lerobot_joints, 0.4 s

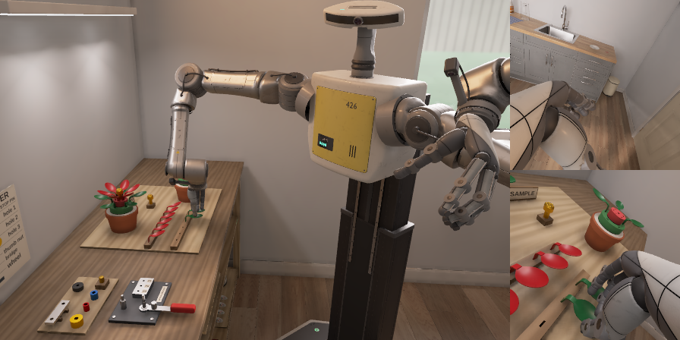R joints 71 76 -120 107 -110 71 -4, 344 -495 79, 2 2 -100, -52 -86 -2, 22, tips 14 25 135, 25 79 136, 6 48 125, -11 70 132. L joints 1 75 49 130 -113 100 -72, 457 451 547, 68 -37 -63, -37 -92 13, 104, tips 9 10 133, 25 -112 135, 6 -113 135, -11 -113 131. Torso joints 830. Base. Camera 986 729 785, -56 -74 -37, -80 60 2
{"right_j1.pos": 70.9, "right_j2.pos": 76.3, "right_j3.pos": -120.4, "right_j4.pos": 107.4, "right_j5.pos": -110.4, "right_j6.pos": 71.3, "right_j7.pos": -4.0, "right_grip.pos": 21, "right_thumb_x.pos": 14.4, "right_thumb_y.pos": 25.5, "right_thumb_z.pos": 134.6, "right_index_x.pos": 25.3, "right_index_y.pos": 78.7, "right_index_z.pos": 136.0, "right_middle_x.pos": 5.8, "right_middle_y.pos": 48.4, "right_middle_z.pos": 125.4, "right_ring_x.pos": -10.9, "right_ring_y.pos": 70.3, "right_ring_z.pos": 131.7, "left_j1.pos": 1.1, "left_j2.pos": 74.8, "left_j3.pos": 48.7, "left_j4.pos": 130.2, "left_j5.pos": -113.3, "left_j6.pos": 100.0, "left_j7.pos": -71.9, "left_grip.pos": 100, "left_thumb_x.pos": 8.8, "left_thumb_y.pos": 9.9, "left_thumb_z.pos": 133.1, "left_index_x.pos": 24.9, "left_index_y.pos": -112.5, "left_index_z.pos": 134.8, "left_middle_x.pos": 6.5, "left_middle_y.pos": -112.5, "left_middle_z.pos": 135.3, "left_ring_x.pos": -11.4, "left_ring_y.pos": -113.3, "left_ring_z.pos": 131.3, "t1.pos": 830.2, "forward.pos": 0.0, "left.pos": 0.0, "turn_left.pos": 0.0}

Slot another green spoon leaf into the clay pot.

{"right_j1.pos": 69.0, "right_j2.pos": 74.5, "right_j3.pos": -120.2, "right_j4.pos": 105.2, "right_j5.pos": -110.9, "right_j6.pos": 70.0, "right_j7.pos": -3.6, "right_grip.pos": 22, "right_thumb_x.pos": 14.4, "right_thumb_y.pos": 24.5, "right_thumb_z.pos": 134.6, "right_index_x.pos": 25.3, "right_index_y.pos": 78.6, "right_index_z.pos": 136.0, "right_middle_x.pos": 6.1, "right_middle_y.pos": 48.1, "right_middle_z.pos": 125.2, "right_ring_x.pos": -10.9, "right_ring_y.pos": 70.3, "right_ring_z.pos": 131.6, "left_j1.pos": 1.1, "left_j2.pos": 74.8, "left_j3.pos": 48.8, "left_j4.pos": 130.2, "left_j5.pos": -113.3, "left_j6.pos": 100.1, "left_j7.pos": -71.9, "left_grip.pos": 100, "left_thumb_x.pos": 8.8, "left_thumb_y.pos": 9.9, "left_thumb_z.pos": 133.1, "left_index_x.pos": 24.9, "left_index_y.pos": -112.5, "left_index_z.pos": 134.8, "left_middle_x.pos": 6.5, "left_middle_y.pos": -112.5, "left_middle_z.pos": 135.3, "left_ring_x.pos": -11.4, "left_ring_y.pos": -113.3, "left_ring_z.pos": 131.3, "t1.pos": 830.2, "forward.pos": -0.1, "left.pos": 0.1, "turn_left.pos": 0.0}
